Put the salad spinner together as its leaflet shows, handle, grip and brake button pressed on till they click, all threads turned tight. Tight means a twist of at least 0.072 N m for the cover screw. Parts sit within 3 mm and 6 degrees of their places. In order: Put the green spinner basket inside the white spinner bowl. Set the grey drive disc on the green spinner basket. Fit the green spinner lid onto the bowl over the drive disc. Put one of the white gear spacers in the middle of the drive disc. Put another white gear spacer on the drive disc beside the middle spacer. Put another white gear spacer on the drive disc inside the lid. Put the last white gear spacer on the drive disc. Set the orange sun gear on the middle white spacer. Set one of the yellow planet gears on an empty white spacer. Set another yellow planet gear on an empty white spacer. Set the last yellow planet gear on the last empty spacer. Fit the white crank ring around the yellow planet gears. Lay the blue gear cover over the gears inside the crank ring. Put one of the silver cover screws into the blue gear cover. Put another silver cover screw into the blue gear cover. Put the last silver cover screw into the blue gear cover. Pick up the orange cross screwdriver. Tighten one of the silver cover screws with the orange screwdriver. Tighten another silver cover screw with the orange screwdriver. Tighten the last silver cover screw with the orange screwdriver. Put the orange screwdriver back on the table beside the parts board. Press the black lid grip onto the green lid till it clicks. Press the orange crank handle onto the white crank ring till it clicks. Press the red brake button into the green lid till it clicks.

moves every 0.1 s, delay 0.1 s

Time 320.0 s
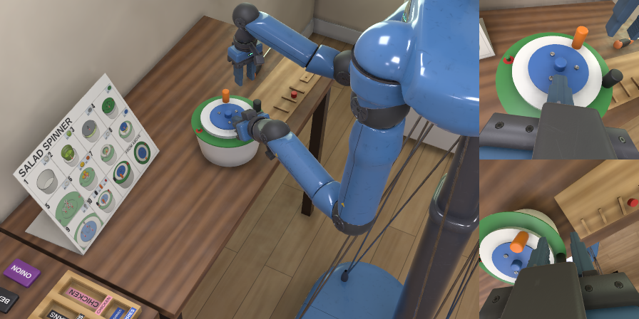C548 R505828623500600500588500548035e574787587 L493832582454551573584500553000e563800473

R547530532500537500500
R547530532500537500500
R546530532500537500500
R545531531500535500500
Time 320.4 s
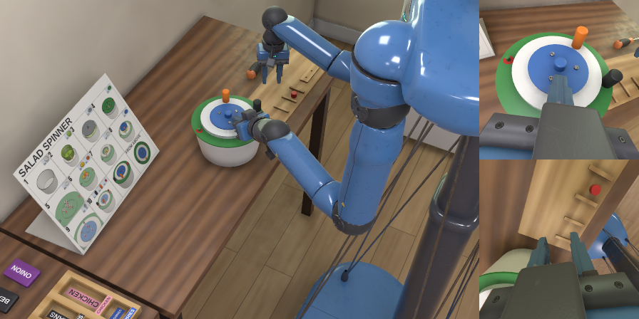C548 R526841637499600500600501493035e588793588 L493832582454551573584500554000e563800473

R542531529500533499500
R534530523500527499500
R522526516501518500500
R511518509501510500500
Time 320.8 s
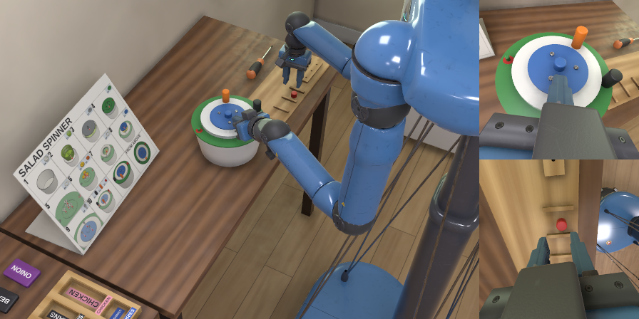C548 R541854647499600500589500454035e595795589 L493832582454551573584500554000e563800473

R503508503
hold
R499500500
hold
